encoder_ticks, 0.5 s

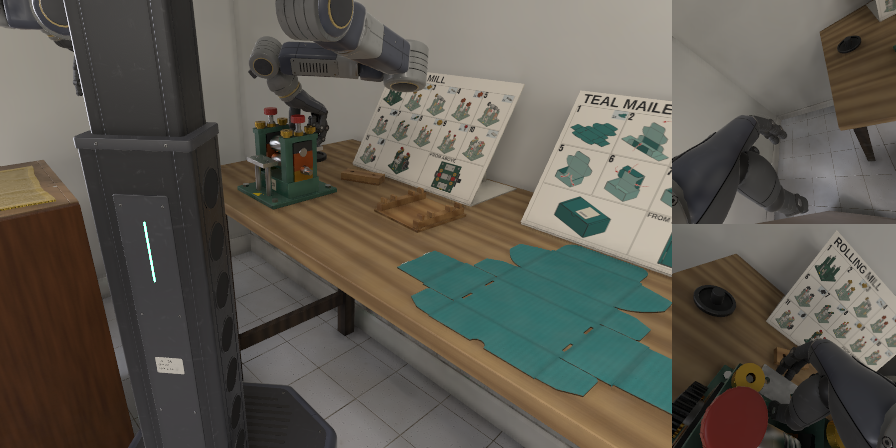R joints 31 67 -101 117 35 -115 126, 395 -138 117, 0 0 -100, 71 -71 0, 35, tips 15 22 124, 24 72 125, 6 72 126, -10 43 56, -22 41 51. L joints 106 93 -85 115 103 -57 -14, 373 376 242, 0 0 -100, -94 34 0, 84, tips 15 3 124, 24 -96 126, 7 -96 125, -10 -40 66, -22 -40 59. Torso joints 581. Base. Camera -750 -331 411, 91 10 -41, 11 -99 0
2400,2812,903,3379,2450,735,3478,35,15,22,124,24,72,125,6,72,126,-10,43,56,-22,41,51,3259,3111,1078,3352,3224,1401,1890,84,15,3,124,24,-96,126,7,-96,125,-10,-40,66,-22,-40,59,581,0,0,2048

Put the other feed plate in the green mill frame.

2370,2850,865,3365,2483,750,3532,20,17,39,120,23,64,124,6,63,123,-11,42,56,-21,41,52,3259,3112,1079,3352,3225,1401,1890,83,15,3,124,24,-96,126,6,-96,125,-10,-40,66,-21,-40,59,580,0,0,2048
